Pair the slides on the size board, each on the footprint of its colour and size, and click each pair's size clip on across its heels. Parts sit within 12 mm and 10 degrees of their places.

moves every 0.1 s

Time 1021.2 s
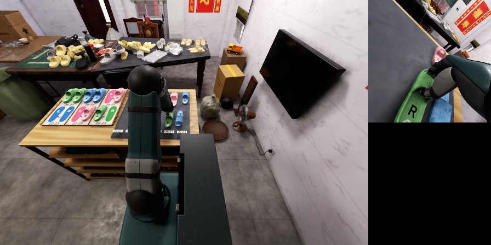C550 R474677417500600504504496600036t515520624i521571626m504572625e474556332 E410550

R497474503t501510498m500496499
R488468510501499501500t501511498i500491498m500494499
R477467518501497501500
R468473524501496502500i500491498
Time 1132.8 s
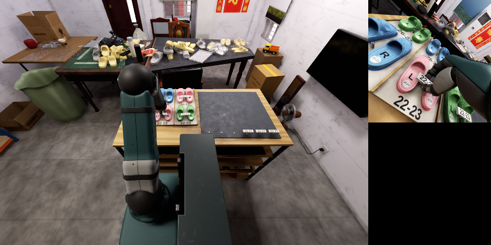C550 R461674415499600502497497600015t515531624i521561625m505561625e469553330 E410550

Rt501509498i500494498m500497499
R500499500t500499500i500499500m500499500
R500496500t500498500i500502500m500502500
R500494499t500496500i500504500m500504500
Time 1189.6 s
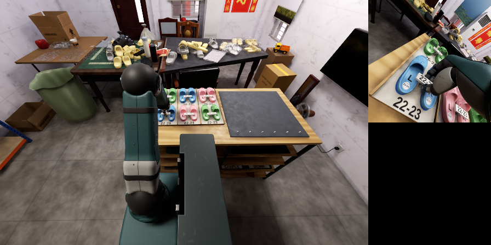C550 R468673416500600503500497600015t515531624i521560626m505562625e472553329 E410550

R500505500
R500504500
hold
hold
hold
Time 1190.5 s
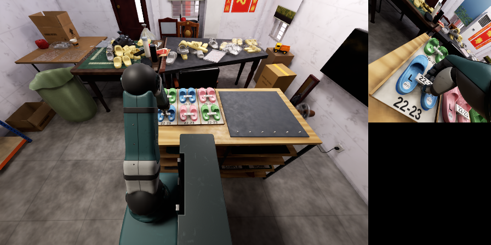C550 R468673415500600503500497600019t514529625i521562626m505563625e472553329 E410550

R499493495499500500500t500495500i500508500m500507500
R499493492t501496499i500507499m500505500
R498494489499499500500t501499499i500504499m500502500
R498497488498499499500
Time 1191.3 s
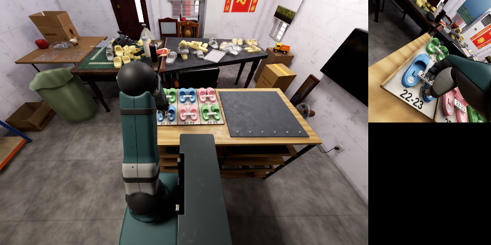C550 R467671410500600500499500600027t515526624i521568625m505568625e471550325 E410550

R500506499500500500500
R500508500
R500512500
R500515499m499501501
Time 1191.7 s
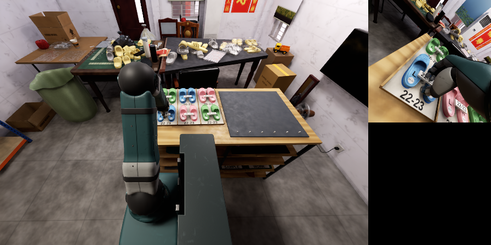C550 R467672411500600502499498600024t515526624i521565624m505565624e471551327 E410550

Ri500503501m499503501
Ri500504502
Ri500505502m500505502
Ri500506503m500505503
Rm500506503
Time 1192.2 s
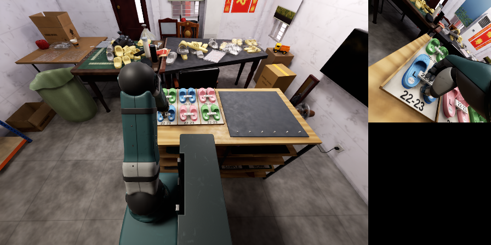C550 R467672411500600503499497600024t515526624i521565624m504565624e471551328 E410550

Ri501507503
R501512498t500494500i501514502m500513502
R501506498t500488500i501522501m500521502
R501496497i501525500m500522501
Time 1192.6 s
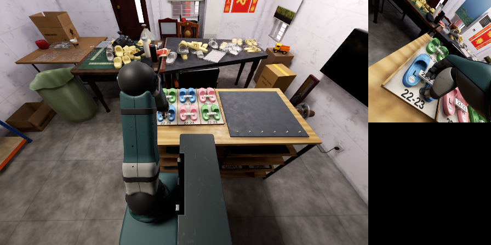C550 R467671410500600502499498600042t515519624i521575626m504577626e471550327 E410550

R500479490i501524500m500519501
R501462479i500505499m500505500
R501450463i499493500m500494500
R500448454i499490500m500491499
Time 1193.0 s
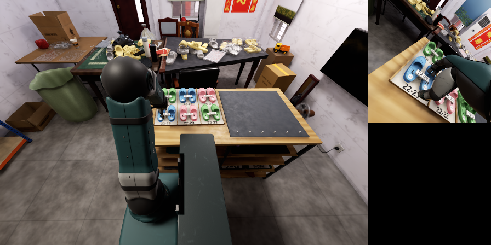C550 R467655399500600501499499600056t515514624i521585625m504585626e471541312 E410550

R500451453i500493500m500493499
R500457458
R500469473
R500481488i500499500m500499500
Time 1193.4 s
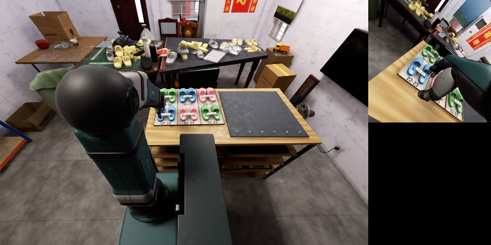C550 R467639384500600501499499600051t515514624i521580625m504580625e471533287 E410550

R500492497
R500497500
hold
R500500500
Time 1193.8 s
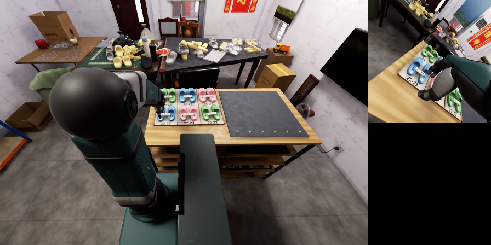C550 R467638383500600500499500600050t515514624i521579625m504579625e472532284 E410550

hold
hold
hold
hold
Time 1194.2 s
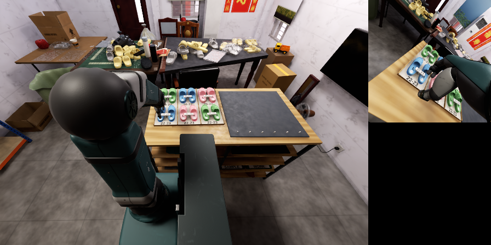C550 R467638383500600500499500600050t515514624i521579625m504579625e471532284 E410550

hold
hold
hold
hold
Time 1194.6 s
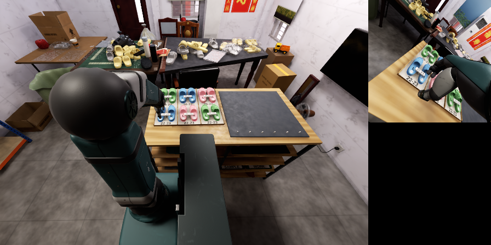C550 R467638383500600500499500600050t515514624i521579625m504579625e471532284 E410550

done
